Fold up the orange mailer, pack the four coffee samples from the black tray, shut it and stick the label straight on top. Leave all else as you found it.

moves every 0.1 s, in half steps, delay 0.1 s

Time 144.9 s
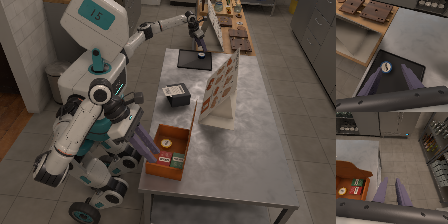C542 R497669387557581484473500404026e419674376 L571732682542588520543499410065e474686639

L506526517
hold
hold
hold
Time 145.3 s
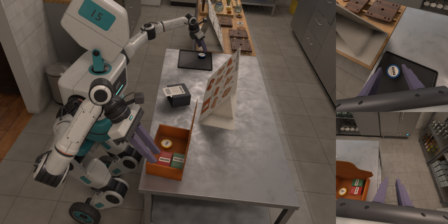C542 R497668387557581484473500404026e419674376 L572737688543588522546500411065e478685637

hold
hold
L500516498500500500504
L500534498
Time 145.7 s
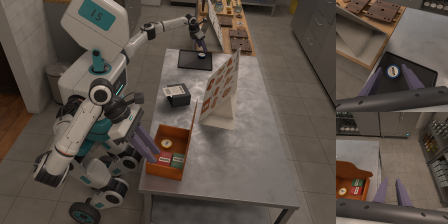C542 R497669387557581484473500404026e419674376 L572737688543587522546500411065e478685637

L500550500
L500556500
L498548500
L498534500
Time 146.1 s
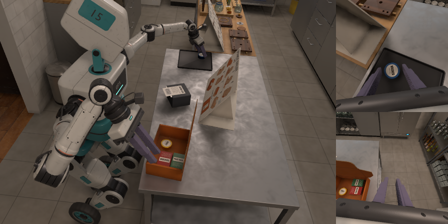C542 R497669387556581484473500404026e419674376 L572748688543588522546500411069e477688638

L500518500
hold
L500500498
hold
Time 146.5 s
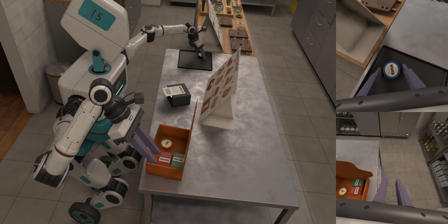C542 R497669387556581484473500404026e419674376 L572752688543587522546500411069e477689638

L500500500500500500480
hold
hold
hold
hold
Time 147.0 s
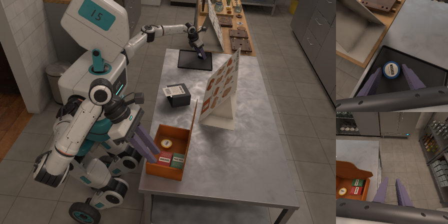C542 R497669387557581484473500404026e419674376 L572752688543587522546500411057e477689638

hold
L500496500
L500480500500500500494
L500458498
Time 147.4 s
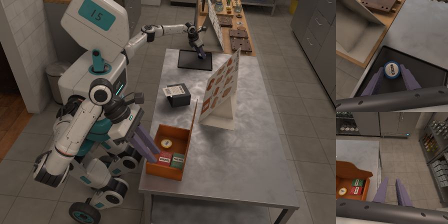C542 R497669387556581484473500404026e419674376 L572751688543588522546500411054e477689638

L499428494
L498410484
L493422447500502500500
L489448408
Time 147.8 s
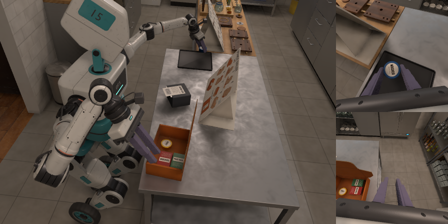C542 R497669387556581484473500404026e419674376 L572735684543587522545500411054e476686638

L483474388500502500500
L482492378498504500500
L482500376498504502500
L483502374498504502500
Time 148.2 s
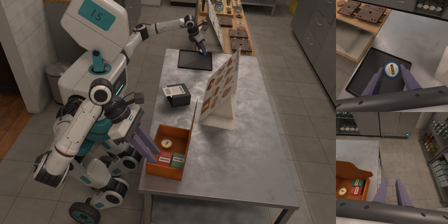C542 R497669387556581484473500404026e419674376 L568729660545587522544500410054e466690642

L481502373498504502500
L481502373498504502500
L483502372498504502500
L483502372498504502500
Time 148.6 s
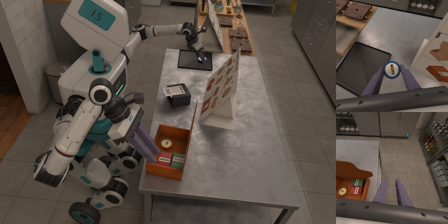C542 R497668387556581484473500404026e419674376 L565729632545587521542500409054e465690642

L481502373498504502500
Re500502500 L481502373498504502500e542472482
L483502374498506502500e549464477
L483498374
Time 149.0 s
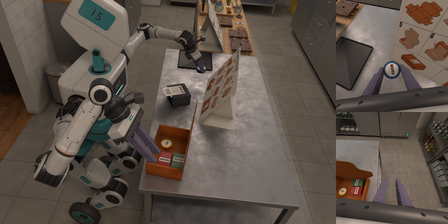C542 R497668387557581484473500404026e419674376 L561728605546587520539500408054e472687640

L480502375498504502500
L482500376500504502500
L482500376500504502500e570454441
L482498378e569454431
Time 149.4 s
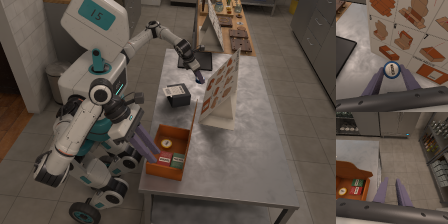C542 R497668387556581484473500404026e419674376 L557728577546587518537501407054e487678631

L478496379498504500500e564460426
L474500379498506500500e560466420
L468500380e555466413
L459498383498504502500
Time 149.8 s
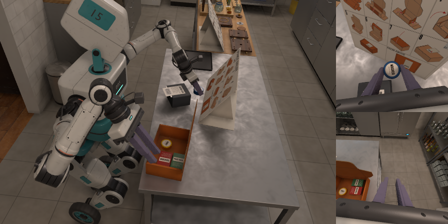C542 R497668387556581484473500404026e419674376 L551728550546587517534500406054e501669614

L449498388500504502500
L443500392500504500500
L441500392e526476398
L439500391498504500500e517476391
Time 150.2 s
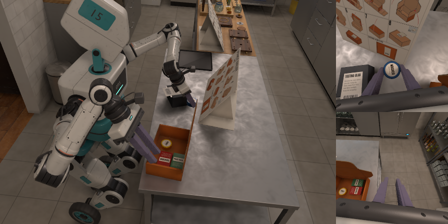C542 R497669387556581484473500404026e419674376 L540728525547587516532500405054e511663592

L445500390e509484386
L457500385e502492382
L472500381500502502500e494498381
L482502380
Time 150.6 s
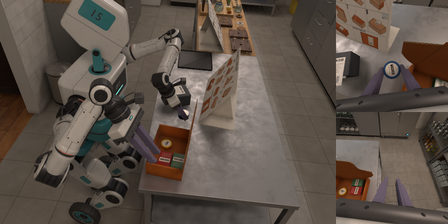C542 R497669387556581484473500404026e419674376 L529728499547587516531501405054e514659565

L490506378
L495518387
L499556428
L503588470
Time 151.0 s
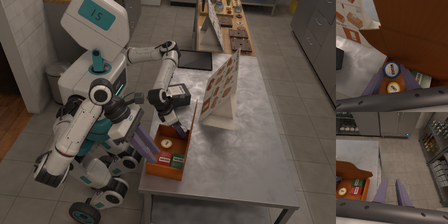C542 R497669387556581484473500404026e419674376 L526731474546587516531501405054e509662539

L505586494
L502566500
L500546500
L500532500
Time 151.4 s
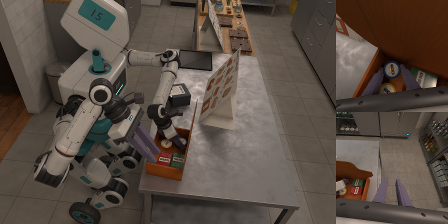C542 R497668387557581484473500404026e419674376 L526748473546587515530500405054e510671534

L502516502
hold
L500500500
hold
L500500500500500500511
hold
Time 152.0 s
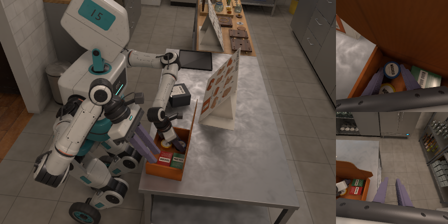C542 R497669387557581484473500404026e419674376 L526752473546587515530500405054e510673534

hold
hold
L500496500
L500478500
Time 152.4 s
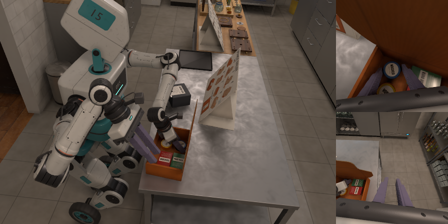C542 R497669387556581484473500404026e419674376 L526752473546587515530500405065e510673534

L500456500
L500424500
L501400506500502500500
L513398531500508498500
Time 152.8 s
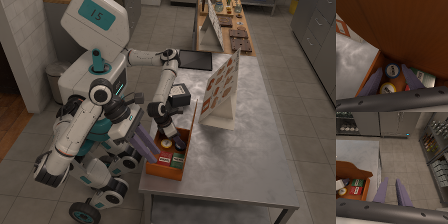C542 R497669387556581484473500404026e419674376 L526742473546587514530500405065e509668535

L526412563500516496500
L535432590501524494500
L542450605501528494500
L543458609501530494500
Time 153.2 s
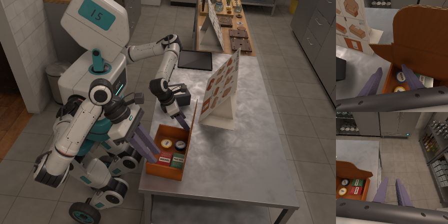C542 R497669387557581484473500404026e419674376 L531722485551586508518499402065e511658553

L545458611501530494500
L543458611503528494500e477504650
L541458609503528494500e463514645
L538460602501526494500e457528632
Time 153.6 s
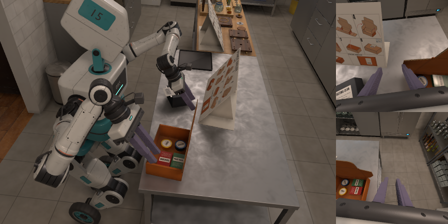C542 R497669387557581484473500404026e419674376 L541712510555583496494499400065e510657588

L535466592501524494500e453532612
L527476567502518496500
L518484544502512498500
L508490521
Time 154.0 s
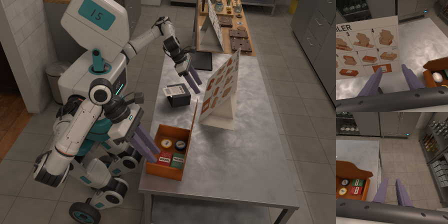C542 R497668388557581484473500404026e419674376 L548705529557581485476499403065e500664612

L501496506
L500500500
hold
hold
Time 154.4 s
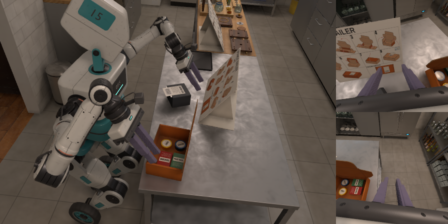C542 R497669387556581484473500404026e419674376 L549703532557581485474500403065e499665615

B499500504
B498500512
B496500521
L500500502 B494500528
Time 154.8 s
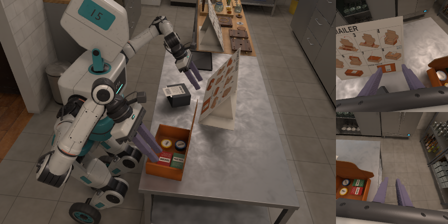C542 R499669390557581486476500403026e421674376 L548703536557581486477500403065e497665616

R502500502 L500500502 B493500536
B492500543
B491499550
L500500502 B489499556
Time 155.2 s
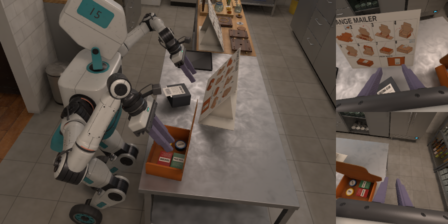C542 R511669402558581493487500401026e433674379 L542704552559581493488500401065e482665626

B488499562
B487499567
B487499572
R500500500 B486499575
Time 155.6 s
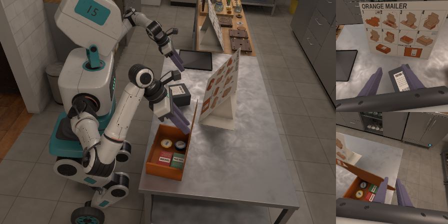C542 R525669423558581504507500400026e453674385 L526704578559581505508500400065e454665637

B485499577
B485499579
R500498500 B485499580
L499500502 B485499580
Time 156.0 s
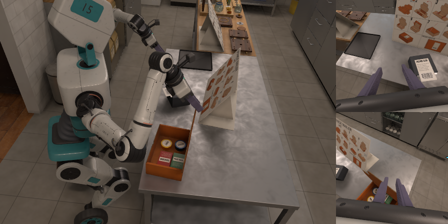C542 R537669454556581518531500405026e476674399 L500703603556581519532500405065e417665644

B485499579
B485499578
L501500499 B486499575
B487499572
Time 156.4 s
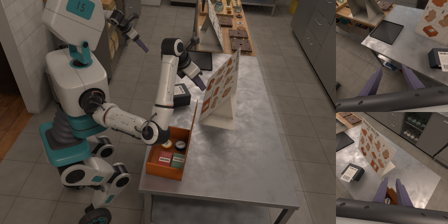C542 R541668487550581531553500415026e496674419 L469703623550581532554500416065e378665642

B487499568
B488499563
B489500557
B490500551
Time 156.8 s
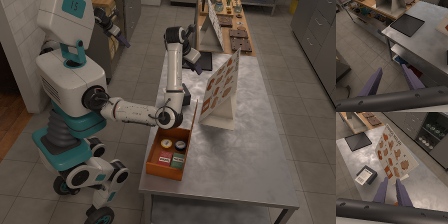C542 R539668514542581541569500428026e508674439 L440703632542581541570500429065e346665632

B492500544
R499500498 L502500499 B493499537
R501502497 B495500529
B496500521
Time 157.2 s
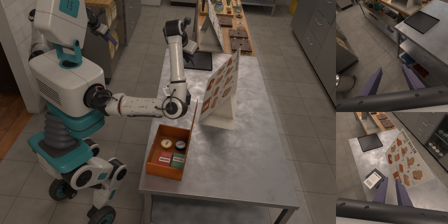C542 R534668531537581546578500438026e514674454 L421704635536581546579500438065e326665622

B497500513
R501500498 L502500499
R501500498 B499500496
L502500499 B499500488
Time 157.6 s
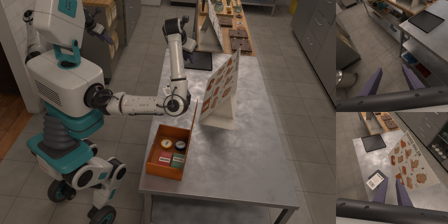C542 R533668534535581547580500440026e515674458 L416704635535581548581500441065e321665618

B497500480
B495500472
R499500498 B494500464
L502500499 B493500457
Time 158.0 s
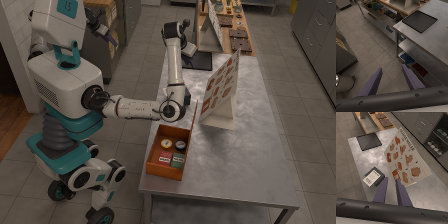C542 R534669522538581544576500435026e511674449 L425704632538581545576500435065e327665621

R501500497 B492501450
B490501443
B489501438
R499500498 L501498497 B489500433
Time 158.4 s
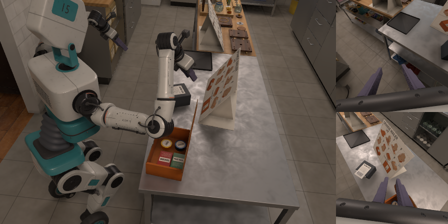C542 R532668495545581537564500423026e499674428 L443704621545581538565500424065e344665626

B489500429
B488501425
L500500500 B487501423
B487501421
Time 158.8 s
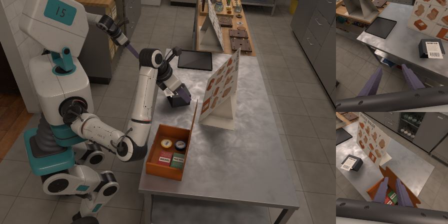C542 R523669458552581527545500411026e477674401 L465703600552581527546500411065e368664628

B487501420
B487501419
B487501420
B487501422
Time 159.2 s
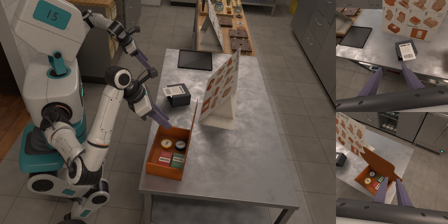C542 R503669421557581513522500402026e444674377 L482704573557581513523500403065e396664624

B487501425
B488501429
B489501433
B490501437
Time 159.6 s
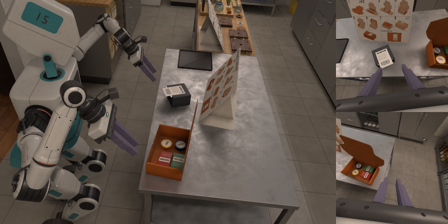C542 R478668392559581499499500400026e409674363 L492703546559581500500500400065e420664614

L499500502 B491500442
B492500449
B493500456
B494500463
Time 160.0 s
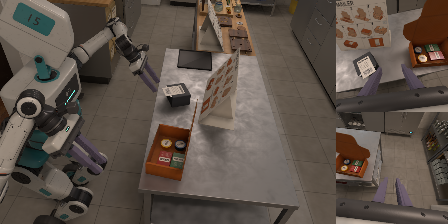C542 R455669375558581489482500402026e381674358 L495703524558581490483500402065e436665603

R502500502 B495500471
B496500479
L500500502 B498500487
R502500500 L500500504
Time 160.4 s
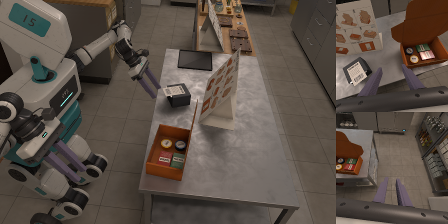C542 R443668369557581484474500404026e366674357 L495703513557581485475500403065e444665596

hold
hold
R500500500
hold
hold
